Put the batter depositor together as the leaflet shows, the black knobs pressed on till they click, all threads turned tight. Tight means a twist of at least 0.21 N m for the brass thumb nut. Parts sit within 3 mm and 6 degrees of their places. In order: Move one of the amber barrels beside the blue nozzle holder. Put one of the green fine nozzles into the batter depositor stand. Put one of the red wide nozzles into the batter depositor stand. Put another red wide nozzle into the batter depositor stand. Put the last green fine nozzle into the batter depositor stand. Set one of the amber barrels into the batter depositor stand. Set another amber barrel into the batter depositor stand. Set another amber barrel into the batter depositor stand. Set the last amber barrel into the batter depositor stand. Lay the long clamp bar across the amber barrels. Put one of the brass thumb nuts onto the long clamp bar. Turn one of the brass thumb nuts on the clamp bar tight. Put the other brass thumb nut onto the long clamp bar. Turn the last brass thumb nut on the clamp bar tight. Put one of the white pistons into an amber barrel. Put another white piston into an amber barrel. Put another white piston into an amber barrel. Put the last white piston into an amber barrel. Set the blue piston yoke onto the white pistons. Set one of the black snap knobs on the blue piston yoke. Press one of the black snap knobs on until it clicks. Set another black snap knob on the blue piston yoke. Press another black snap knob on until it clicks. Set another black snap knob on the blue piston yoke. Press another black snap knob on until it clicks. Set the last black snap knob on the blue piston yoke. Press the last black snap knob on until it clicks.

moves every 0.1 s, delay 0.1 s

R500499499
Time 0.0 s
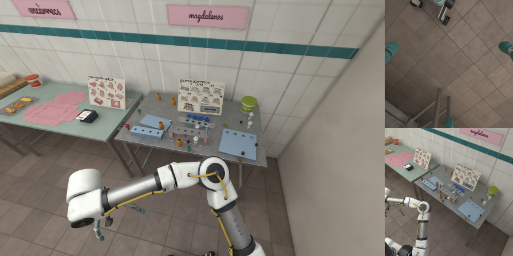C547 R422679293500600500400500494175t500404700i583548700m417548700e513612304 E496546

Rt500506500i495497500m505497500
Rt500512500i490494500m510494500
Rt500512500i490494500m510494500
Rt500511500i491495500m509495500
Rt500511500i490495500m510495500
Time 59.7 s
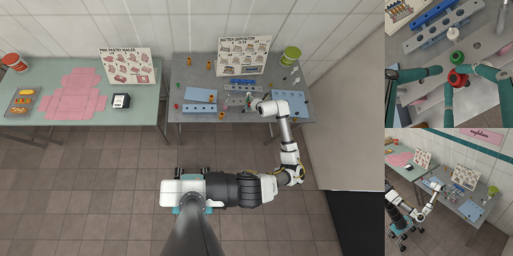C569 R600734391502578562541556428025t500482700i517509699m483509699e624704265 E500569

R536497527501518518500i490498497
R534500524501516515500
R529502520501513512500
R523504514
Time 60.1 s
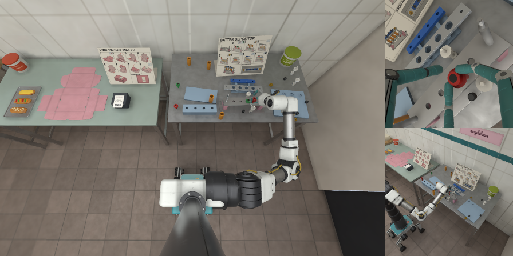C569 R611733399499578562514562423025t500482700i516509700m483510700e622706270 E500569

R517506509m511499497e495504507
R510504504
R504502501500501500500m511498497
hold
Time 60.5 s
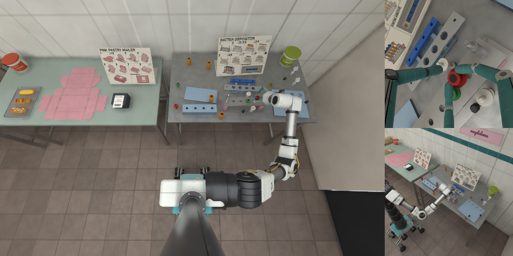C569 R618735403498578563505563422025t500482700i516509700m483510700e620707273 E500569

hold
hold
R499500500500500501500i490499497m512498497
R499503500500500502500
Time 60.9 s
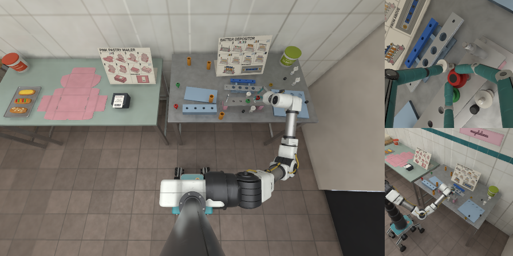C569 R618735403498578563504563422025t500482700i516509700m483510700e620707273 E500569

R499508500
R499513499500500502500m512498496
R499517499
R499518499i489498497
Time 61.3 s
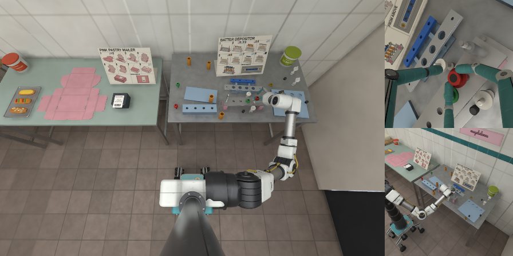C569 R618739404496578563503563422025t500482700i517509700m484509699e619708273 E500569

R499518499
R499517499i488498497m511498497
R499514499
R499510499
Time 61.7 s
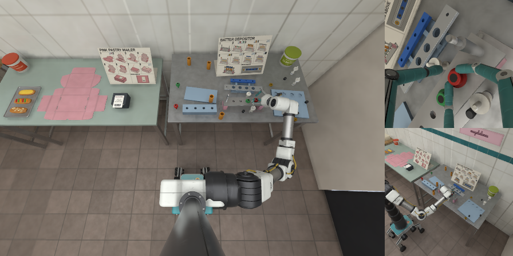C569 R618745404496578562503563422025t500482700i517509700m484509699e618710271 E500569

R499505499i487498496
hold
hold
hold
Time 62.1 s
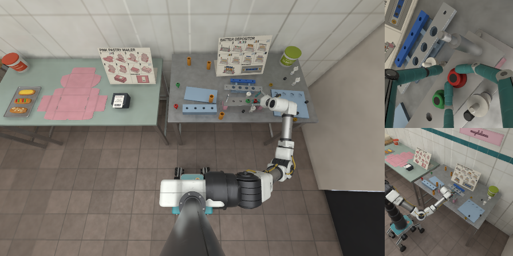C569 R619747404496578563503563422024t500482700i517509699m484509699e617711271 E500569

Rt500497500i490500497m509500497
R499498500t500493500i494502498m505503498
R499497500t500494500i495503498m504503498
R499497501i496503498m504503498
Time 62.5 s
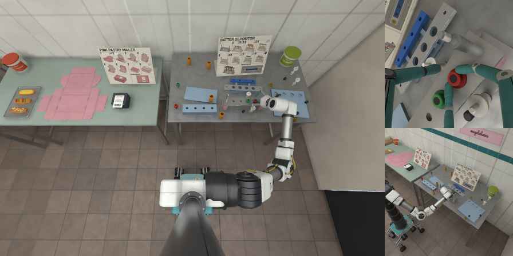C569 R619747404496578563503563422029t500477700i516510699m483511699e617711271 E500569

Ri497503498m503502498
Ri498502499
Ri499502500m502501500
Ri499501500m501500500
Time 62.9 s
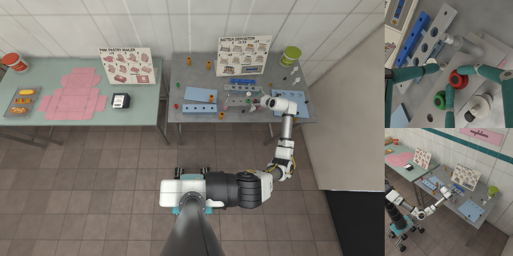C569 R619747404496578563503563422033t500475700i517512698m482513698e617711271 E500569

Ri500501500
Ri501501501m500500501
hold
Ri502501501m499500501
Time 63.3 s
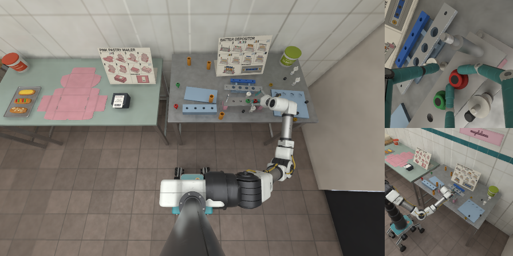C569 R619747404496578563503563422034t500475700i518513698m481513699e617711272 E500569

R499498499i502501501
Ri503501501m498500500
R498495499i504501501m497501500
R498491498i504501501m498500500
R494482493498500499500i501500500
R488473486496500499500i500499500m499500500e506491501
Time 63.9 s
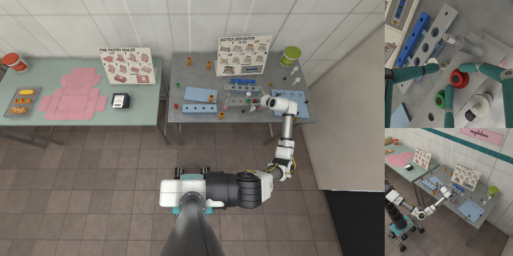C569 R618746404496578562503563422038t500475700i522513700m479513699e618710272 E500569

R476468477491500499500e507488505
R462470468485500499500
R449475463481500499500
R441482463480500499500
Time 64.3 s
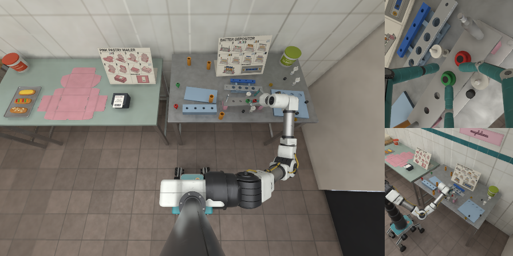C569 R610737397497584554503554416038t500475700i522513700m478513699e620707273 E500569

R435489467481500499500
R431495472482500499500
R428499476484499499500e485495535
R427501479485499499500e488487536
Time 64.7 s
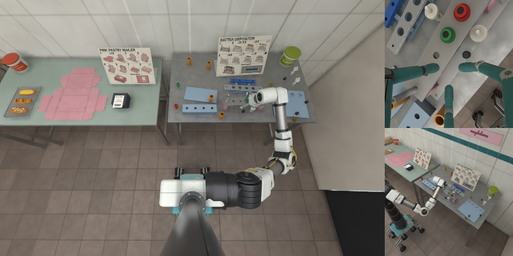C569 R590735385498593536504536407038t500475700i522513700m478513699e618704281 E500569

R427502482486500499500e490480539
R427503486486500499500e487477543
R426504492488500500500e482476545
R426505499490500500500e477477546
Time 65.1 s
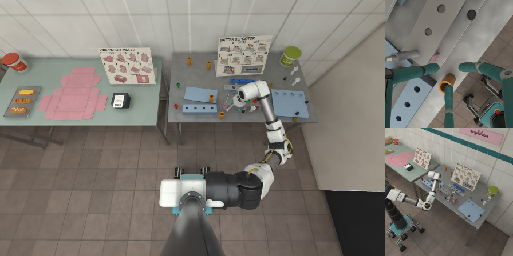C569 R566736379500598521504521402038t500475700i522513700m478513699e614699294 E500569

R426506504493500500500e473476546
R426506509494500500500e468477546
R427506512495500500500e460484544
R427506514496500500500e451492541
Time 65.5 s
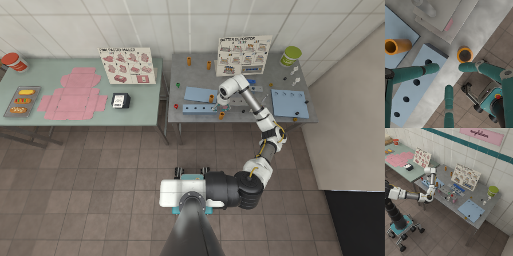C569 R543739380500599512504512401038t500475700i522513700m478513699e605692310 E500569

R427507514496500500500e448491539
R426507515496500500500e445491536
R426506515496500500500
R426506515496500500500
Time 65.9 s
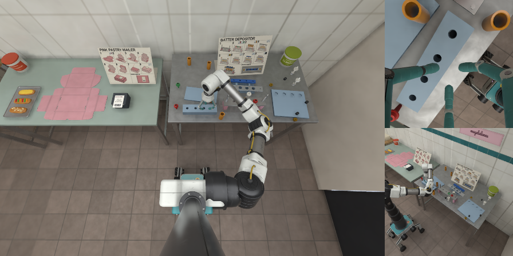C569 R520742385501600506504506400038t500475700i522513700m478513699e589688323 E500569

R427507514496500500500
R427508514496500500500
R427509515497500500500
R427511516
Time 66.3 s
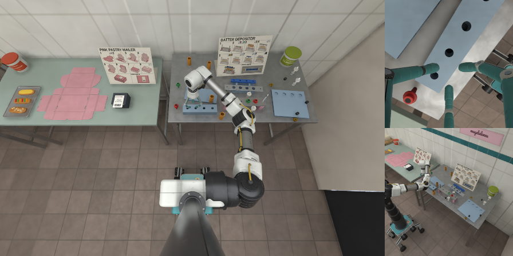C569 R496744389501600501504501400038t500475700i522513700m478513699e567686332 E500569

R430513516
R435514515
R446513512
R459510509
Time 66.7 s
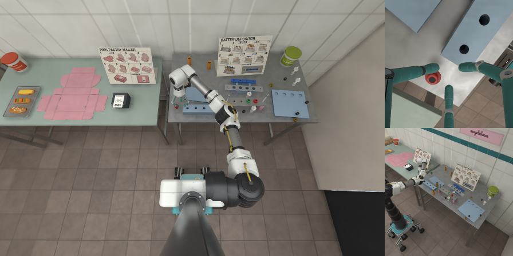C569 R475749395501600499504499400038t500475700i522513700m478513699e543682336 E500569

R475506505
R487503503
R495500501
hold
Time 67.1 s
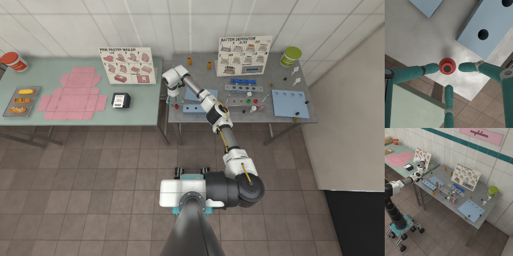C569 R467751397501600499504499400038t500475700i522513700m478513699e532679335 E500569

hold
hold
R499503499
R499508499
R498514499
